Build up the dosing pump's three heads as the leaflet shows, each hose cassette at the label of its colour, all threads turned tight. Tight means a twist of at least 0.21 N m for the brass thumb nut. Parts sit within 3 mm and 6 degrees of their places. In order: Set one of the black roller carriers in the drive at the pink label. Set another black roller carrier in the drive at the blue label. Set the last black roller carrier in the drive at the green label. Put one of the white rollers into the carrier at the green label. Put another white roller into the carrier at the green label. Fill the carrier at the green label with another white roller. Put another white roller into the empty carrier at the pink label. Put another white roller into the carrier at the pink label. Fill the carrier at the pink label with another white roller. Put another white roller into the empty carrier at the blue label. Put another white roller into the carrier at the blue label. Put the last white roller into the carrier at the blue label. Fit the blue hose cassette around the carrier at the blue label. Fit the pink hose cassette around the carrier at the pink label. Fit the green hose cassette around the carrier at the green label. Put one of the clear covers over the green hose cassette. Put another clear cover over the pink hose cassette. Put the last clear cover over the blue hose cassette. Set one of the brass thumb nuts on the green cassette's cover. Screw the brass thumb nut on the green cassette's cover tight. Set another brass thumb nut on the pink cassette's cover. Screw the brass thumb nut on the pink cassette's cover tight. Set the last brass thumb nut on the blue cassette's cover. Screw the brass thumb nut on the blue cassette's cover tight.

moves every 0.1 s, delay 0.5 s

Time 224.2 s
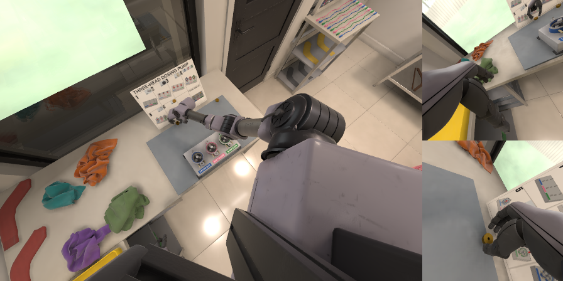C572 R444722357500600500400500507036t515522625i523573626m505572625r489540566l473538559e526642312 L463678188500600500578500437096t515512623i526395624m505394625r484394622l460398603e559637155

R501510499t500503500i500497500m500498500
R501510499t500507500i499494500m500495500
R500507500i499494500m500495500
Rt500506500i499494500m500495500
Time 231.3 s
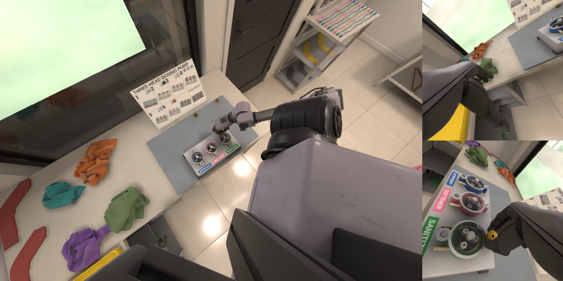C572 R519705332501600499400501490018t515530624i522562625m505564624r488542556l472540551e609612323 L463678188500600500578500437096t515512623i526395624m505394625r484394622l460398603e558637155

R500499501501558499500
R500499500501560499500
R500499500501559499500
R501499500500558498500t503524491i499489496m500488495
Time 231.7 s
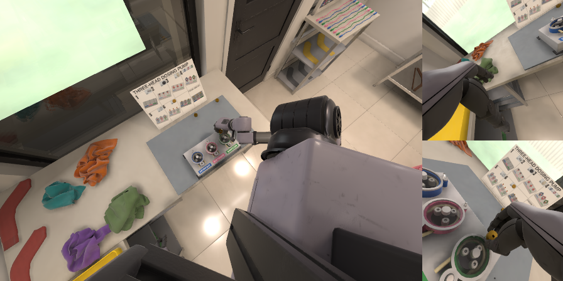C572 R518705332500600499421501561018t514531624i522562625m505565625r488542556l472540551e611626295 L463678188500600499578500437096t515512623i526395624m505394625r484394622l460398603e559637155

R501499500499558498500t501509498i500496499m500496499
R501499500499551498500t500499500i500501500m500501500
R501499499500512498500
R502498499500471499500
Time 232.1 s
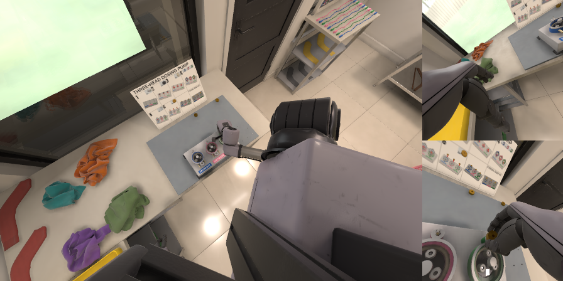C572 R518705332499600500492500600018t514531624i522562625m505565625r488542556l472540551e596639273 L463678188500600499578500437096t515512623i526395624m505394625r484394622l460398603e559637155

R505499498500448499500t500499500i500501500m500500499
R503499499500442499500t500497500i500503500m500502500
R501500500500441499500t499493499i501507499m500507500r500499503l500499502
R501500500500441500500t500494500i501507500m500506501r500499505l500499504
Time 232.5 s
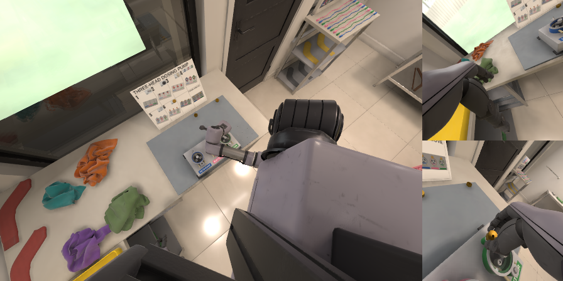C572 R518705333499600500560501580021t514529625i522564626m505567625r488542556l472540551e576648272 L463678188500600500578500437096t515512623i526395624m505394625r484394622l460398603e559637155

R501499500500441501500t500497500i500504500m500503501r500499505l501498505
R501499500500442501500t501500500m500499500r500499506l500499505
R500500500500440500500i500499500m500498500r500499505l500499504
R500500501500441500500
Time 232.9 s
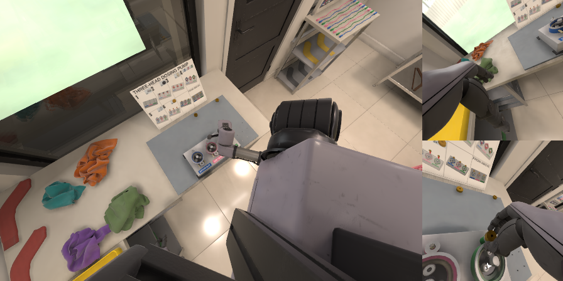C572 R519704333500600500492500600026t515526625i522567626m505568625r488542556l472540551e590642271 L463678188500600500577500437096t515512623i526395624m505394625r484394622l460398603e558637155

R500499501500445501500
R500499501500451501500r500500501
R500500501500452500500
R500500501500453499500
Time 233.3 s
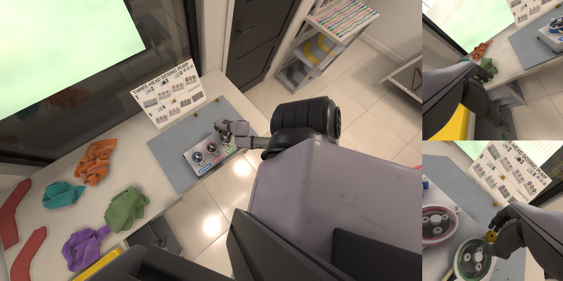C572 R519704332500600500421500562035t515522624i523572625m505572625r489541563l473538558e608629288 L463678188500600500577500437096t515512623i526395624m505394625r484394622l460398603e558637155

R500500501500452499500
R500500500499448499500
R500499500499443500500t500501500i500498500m500498500
R499498500499441500500t500504500i500495500m500495500
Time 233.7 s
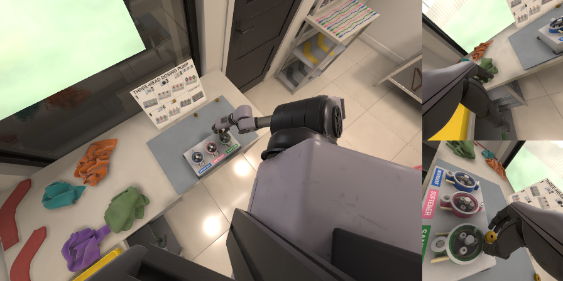C572 R519704332500600500400500491034t515522624i523571625m505571625r489540566l473537559e611615316 L463678188500600500577500437096t515512623i526395624m505394625r484394622l460398603e558637155

R500499499499440500500t500504500m500495500
R500500499499440499500t500504500i500495500m500495500
R500500500499448499500t500504500i500496500
R499499500499488499500t500507499i500497499m500497499r500500499
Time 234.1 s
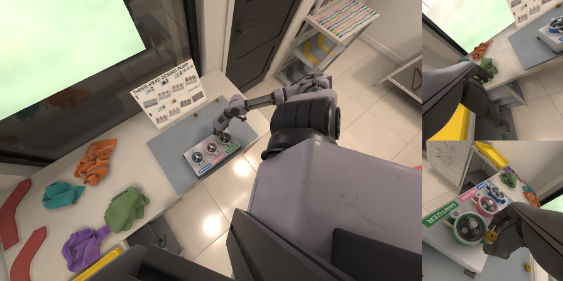C572 R519705333500600501430501429034t515522624i523571625m505571625r489540566l473537559e600609335 L463678188500600500578500437096t515512623i526395624m505394625r484394622l460398603e559637155

R500499500500530498500t501516496i499492498m500493497r500500497l500500498
R503500501500553498500t502525491i499489496m500490495
R502500500500557500500t504520493m500493497r500500497l500500497
R501500499500558500500t505519495i499488497m500493498r500500497
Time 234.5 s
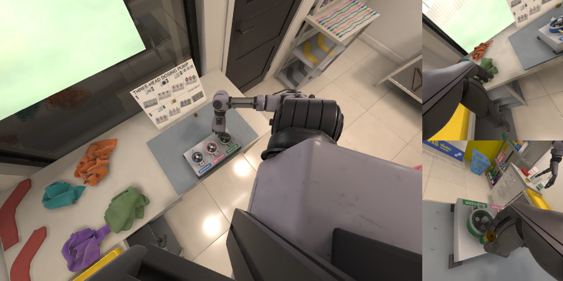C572 R519704332499600500506500400024t515526624i522565625m505565625r489540566l473537559e586626331 L463678188500600499578500437096t515512623i526395624m505394625r484394622l460398603e559637155

R502500499500558500500t505517495i499489497l500500498
R502500499500553501500t505516495i499490497m500494498r500500497l500500498
R501500498500550501500t505513497i499493498m500496499l500500498
R501500498500548501500t505510498i499494498m500497499r500501497l500501498
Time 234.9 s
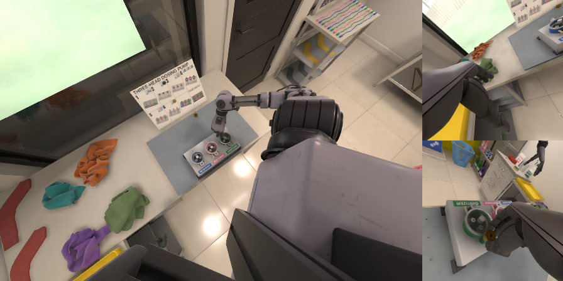C572 R518704333501600501466501406018t513530624i522564625m505561624r489540563l473537557e589622333 L463678188500600500577500437096t515512623i526395624m505394625r484394622l460398603e559637155

R501500498500547501500t504508498m500498499l500501498
R500500498501547501500t504507499i500495499r500501498l500501498
R500500498501552500500t504506499i500496499m500499500r500501499l500501499
R500500498501556500500i499495499l500501499
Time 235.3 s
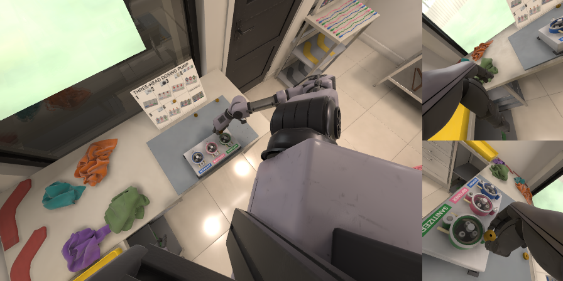C572 R519704333501600500409501458018t514529624i522564625m505561624r489540560l473537555e602608334 L463678188500600500577500437096t515512623i526395624m505394625r484394622l460398603e559637155

R499501498501559500500l500501500
R499501498501560499500t503505499i500496499r500500501
R499500499501558499500r500500502l500500501
R499500499501559499500t502504499i500497499m500499499l500499502
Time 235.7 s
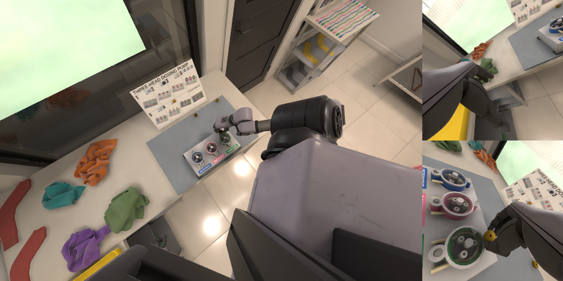C572 R519704333500600499403500523020t514528624i522564625m505561624r488542557l473539552e612618311 L463678188500600500578500437096t515512623i526395624m505394625r484394622l460398603e559637155

R499500499501560499500r500499502
R498500499501559499500t501503499
R498500500500558499500t500501500i500499500m500499500r500500499l500500499
R498500499500551499500t501500500i500501500m500500501l500501499
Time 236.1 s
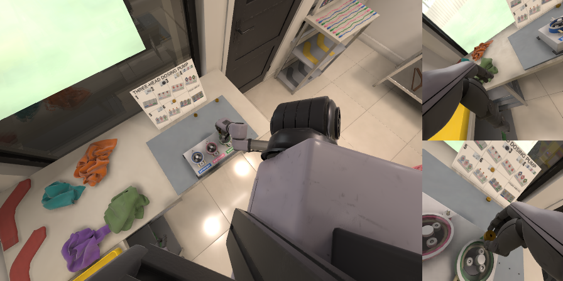C572 R519704333500600499451501587020t515528625i522565626m505562625r488542557l472540552e606632283 L463678188500600500578500437096t515512623i526395624m505394625r484394622l460398603e559637155

R498500500500512498500t501500500
R500500499500471498500t501500500i500501500m500500499
R502501498500447499500t500498500i500502500m500500499
R501500499500442500500t500496500i500503500m500502499
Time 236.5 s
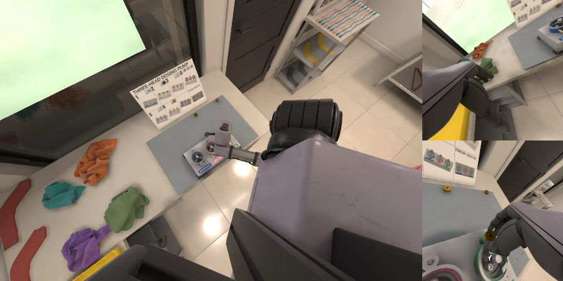C572 R519704333499600500532500595021t515527624i522565625m505562625r488541559l473539554e586644270 L463678188500600499578500437096t515512623i526395624m505394625r484394622l460398603e559637155

R499499501500442500500t499495500i501506500m500507500r500499503l500499502
R500499500500441500500t499497500i500504500m500508500r500499505l500499504
R501500500500442501500t499499500m500504500r500499505l500499504
R501499500500442501500r500499504l500499504
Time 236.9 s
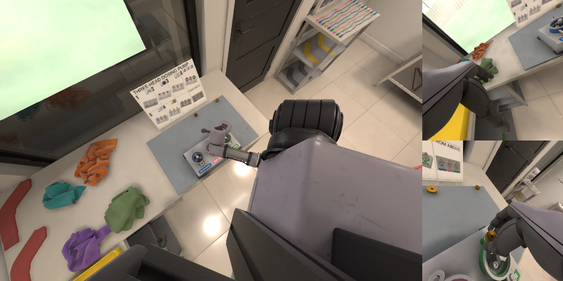C572 R519705332500600500533500595024t516526625i522566626m505564625r488542558l472540553e580647270 L463678188500600500578500437096t515512623i526395624m505394625r484394622l460398603e559637155

R500499501500442501500m500499500r500500503
R499499501500443501500t500501500r500500502
R500500501500446500500l500500501
R500500501500451500500r500500501
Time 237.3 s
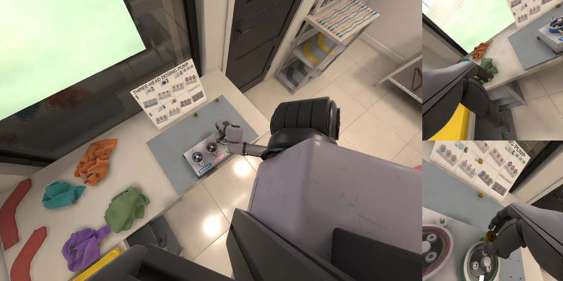C572 R519704332501600500452501588035t515522625i523571626m505572625r489541562l473539556e600636277 L463678188500600500577500437096t515512623i526395624m505394625r484394622l460398603e558637155

R500500500499452500500
R500500501499454499500
R500500501500453499500
R500500500499448499500
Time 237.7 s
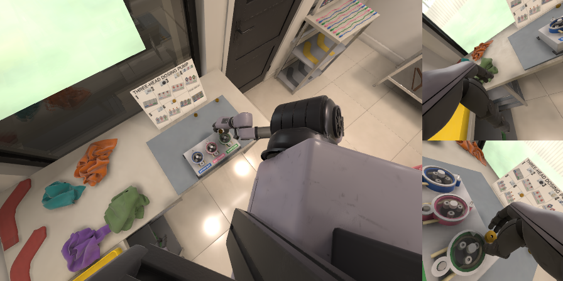C572 R519704332500600501403500525034t515522625i523571626m505571625r489540565l473538559e612622303 L463678188500600500577500437096t515512623i526395624m505394625r484394622l460398603e558637155

R499499499499443500500t500502500i500498500m500499500
R498498499498441500500t500506500i499494500m500496500
R499498499499440499500m500496500
R500499500499441499500t500505500i499494500m500495500
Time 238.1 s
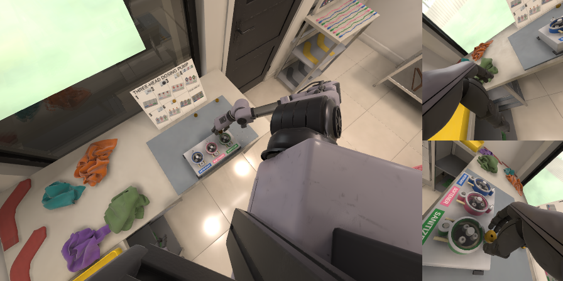C572 R519705333500600501409501459034t515523625i523571626m505571625r489540566l473538559e606610328 L463678188500600500577500437096t515512623i526395624m505394625r484394622l460398603e558637155

R500499500499444499500t500500499m500495501
R499499500499465499500t500509498i500496499m500498499r500500499
R499499499500485499500t501518494i499493497m500495497r500500497l500500497
Rt501522494i499492497m500495497
